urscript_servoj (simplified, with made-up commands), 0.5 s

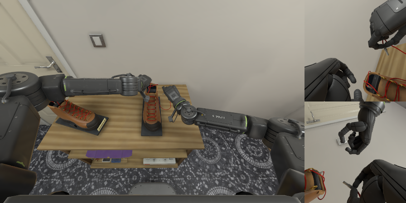R joints 58 46 -90 111 -40 -45 81, 578 -77 271, 82 8 -57, 43 57 70, 0, tips 15 31 90, 16 45 92, 5 37 54, -8 36 48, -18 35 44. L joints 88 33 -102 108 28 -55 63, 583 35 294, 37 5 -93, -80 53 -29, 7, tips 14 -26 90, 15 -53 92, 5 -36 62, -8 -34 55, -18 -32 50. Torso joints 854. Base. Head 0 50. Camera 132 0 719, 64 0 -77, 0 -100 0
right: servoj([1.0068, 0.7992, -1.5657, 1.9403, -0.7036, -0.7923, 1.4091])
right: rq_move(255)
right: set_thumb([0.015, 0.031, 0.090])
right: set_index([0.016, 0.045, 0.092])
right: set_middle([0.005, 0.037, 0.054])
right: set_ring([-0.008, 0.036, 0.048])
right: set_little([-0.018, 0.035, 0.044])
left: servoj([1.5383, 0.5808, -1.7854, 1.8777, 0.4930, -0.9535, 1.1018])
left: rq_move(234)
left: set_thumb([0.014, -0.026, 0.090])
left: set_index([0.015, -0.053, 0.092])
left: set_middle([0.005, -0.036, 0.062])
left: set_ring([-0.008, -0.034, 0.055])
left: set_little([-0.018, -0.032, 0.050])
set_torso([0.854])
set_base([0.000, 0.000, 0.0000])
set_head([0.0009, 0.8736])

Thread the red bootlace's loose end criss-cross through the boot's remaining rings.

right: servoj([0.8936, 0.7674, -1.4385, 1.8412, -0.7499, -0.7362, 1.7187])
right: rq_move(253)
right: set_thumb([0.015, 0.034, 0.088])
right: set_index([0.017, 0.040, 0.089])
right: set_ring([-0.008, 0.035, 0.049])
left: servoj([1.1987, 0.6092, -1.6839, 1.8845, -0.2293, -0.9829, 1.5439])
left: set_thumb([0.015, -0.026, 0.091])
left: set_index([0.015, -0.054, 0.091])
left: set_middle([0.006, -0.036, 0.062])
left: set_ring([-0.008, -0.034, 0.056])
left: set_little([-0.017, -0.032, 0.050])
set_base([0.000, 0.000, -0.0003])
set_head([-0.0008, 0.8730])
